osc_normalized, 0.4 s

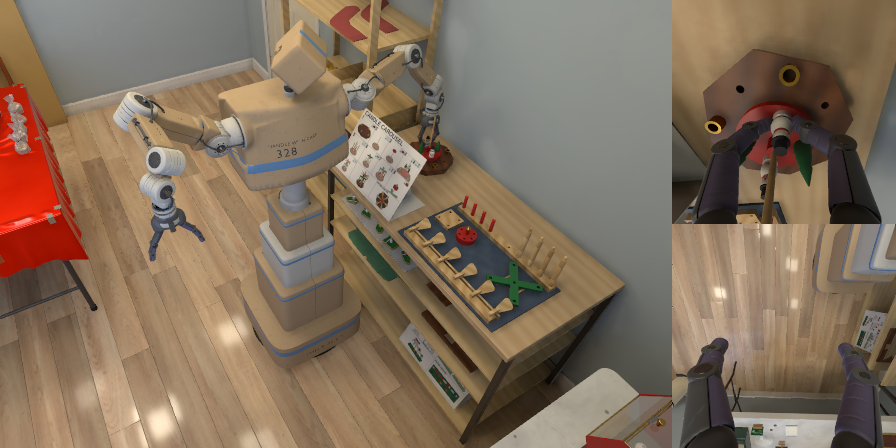R 287 -520 345, 0 0 -100, 0 100 0, 126, tips 0 -74 146, 0 74 147. L -26 712 72, 9 -3 -100, 12 99 -2, 16, tips 0 14 145, 0 -18 146. Base. Camera 1318 -619 1417, -59 37 -72, 51 86 2

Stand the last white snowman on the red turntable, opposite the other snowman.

[0.000, 0.000, 0.000, 0.000, 0.000, 0.000, -1.00, 0.000, 0.000, 0.000, 0.000, 0.000, 0.000, 0.000, 0.000, 0.000, 0.000, 0.000, 0.000, 0.67, 0.000, 0.109, 0.040, 0.000, -0.158, 0.059, 0.000, 0.000, 0.000]
